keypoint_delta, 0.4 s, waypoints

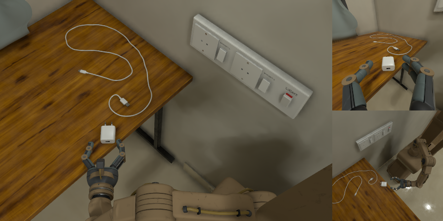R -129 863 413, -4 14 99, 100 0 4, 60, tips 0 -38 122, 10 36 123, -10 37 123. Camera 932, 3 85 52, 100 -4 0

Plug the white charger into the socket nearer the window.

R498550551495501500504501501t500500500i500500500m500500500
